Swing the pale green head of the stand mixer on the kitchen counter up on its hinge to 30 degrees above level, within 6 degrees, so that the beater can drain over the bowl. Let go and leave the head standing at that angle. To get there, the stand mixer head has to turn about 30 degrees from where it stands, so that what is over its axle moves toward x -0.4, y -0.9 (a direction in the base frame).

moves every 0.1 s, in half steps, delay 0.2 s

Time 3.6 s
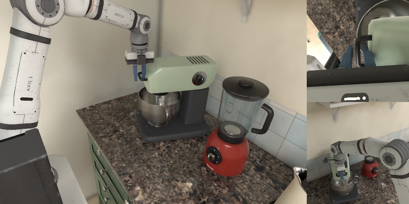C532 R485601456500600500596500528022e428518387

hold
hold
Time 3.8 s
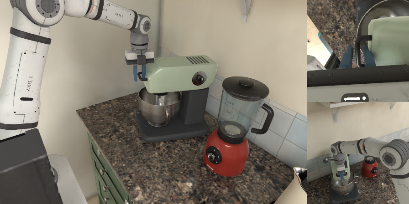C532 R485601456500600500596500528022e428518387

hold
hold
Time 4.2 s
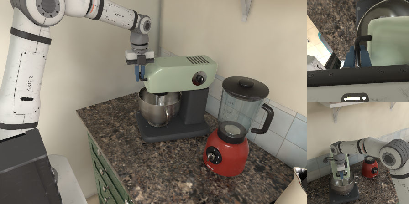C532 R485601456500600500596500528011e429518387

hold
R500498500
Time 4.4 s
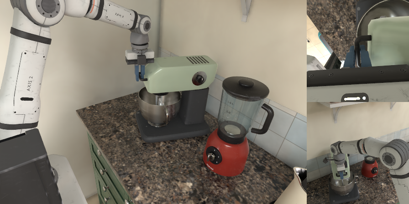C532 R485601456500600500596500528011e429518387

R503486499
R506470501
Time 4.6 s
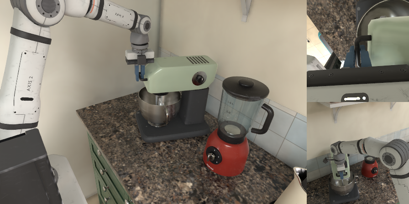C532 R485601456500600500596500528011e429518387

R512448502
R519430503
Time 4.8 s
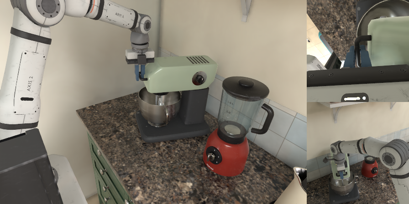C532 R485600456499600500596501528011e429518387

R524426506
R527428508
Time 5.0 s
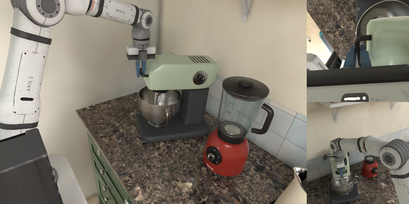C532 R486595457499600500596501528011e429518387

R530432507
R534436509
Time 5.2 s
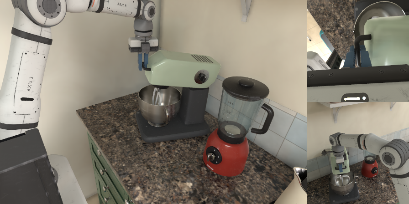C532 R489587457499600500596501528011e429518387

R537438511
R539440512
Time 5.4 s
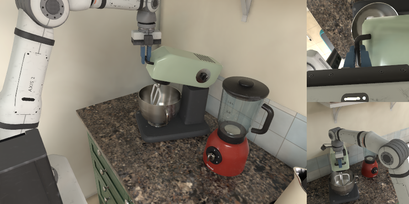C532 R491582458499600500596501528011e431519388

R537448511
R534458509
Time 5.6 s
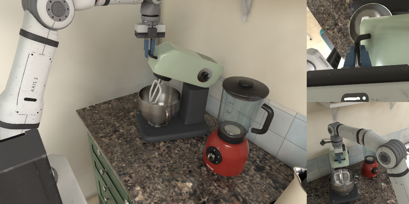C532 R495574459499600500596501528011e433520390

R527470508
R521480507
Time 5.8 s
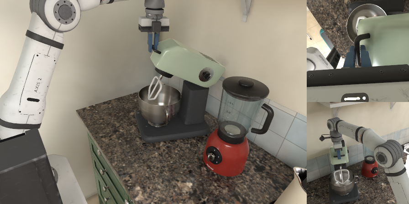C532 R498569460499600500596501528011e436522392

R513488505
hold
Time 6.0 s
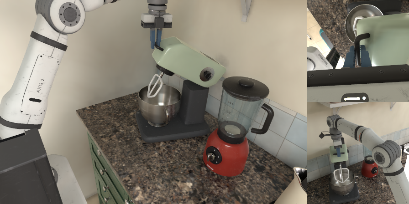C532 R500566460499600500596501528011e439524394

hold
R502500501500500500500
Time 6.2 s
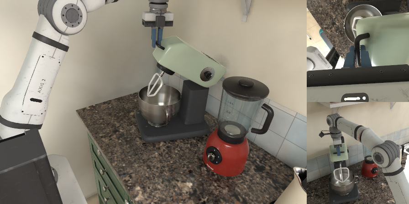C532 R501565460499600500596501528011e440525394

hold
hold
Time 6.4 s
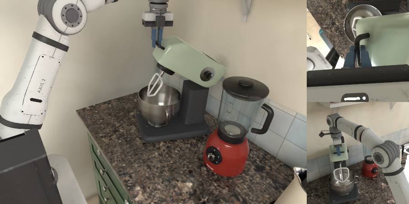C532 R501565460499600500596501528011e440525394

hold
R500500500
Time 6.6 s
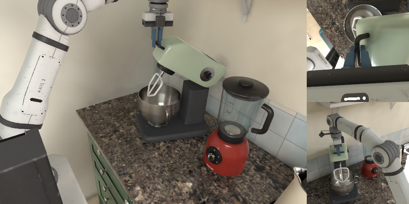C532 R501565460499600500596501528011e439524394

hold
hold
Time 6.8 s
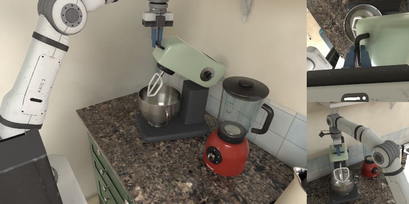C532 R501565460499600500596501528011e439525394

hold
R500500500500500500510
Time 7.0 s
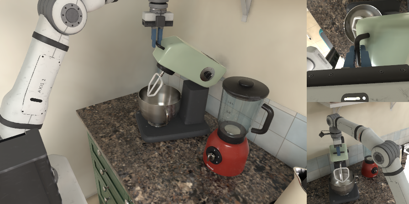C532 R501565460499600500596501528011e439524394

R500500500500500500508
hold
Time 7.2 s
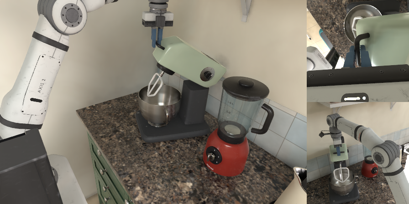C532 R501565460499600500596501528011e439524394

hold
R500500500500500500540
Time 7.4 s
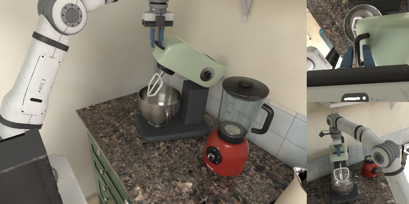C532 R501565460499600500596501528020e439524394

R500484500500500500540
R500464500501500498540
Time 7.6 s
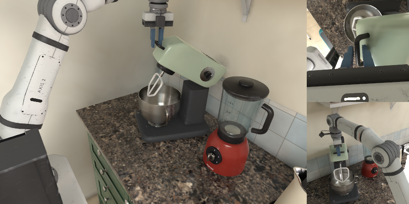C532 R501565460499600500596501528019e439524394

R487448495501500498540
R466440486500500500540
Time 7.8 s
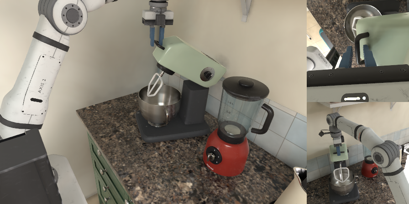C532 R501564460499600500596501528024e440525394

R445448475500500500540
R433466468500500500540
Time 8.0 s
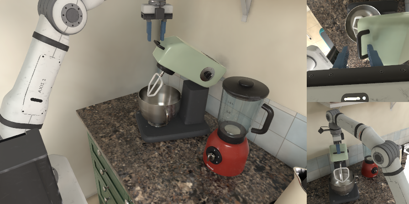C532 R499557459500600500596500528046e439524394

R430484466500500500540
R431496467500500500540
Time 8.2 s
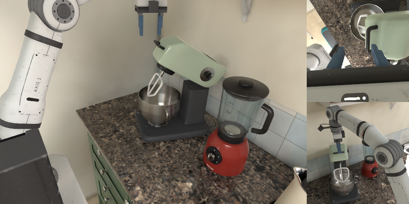C532 R495552457500600500596500528060e435522392

R442502473499500502532
R457504479
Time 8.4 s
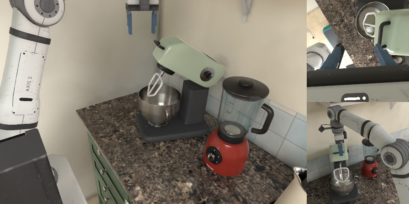C532 R485551453500600500596499528082e429518386

R476504489
R490502497500500500500
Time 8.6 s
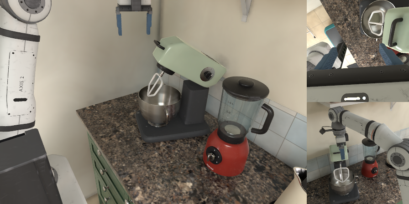C532 R479551450500600500596500528100e423515381

hold
hold
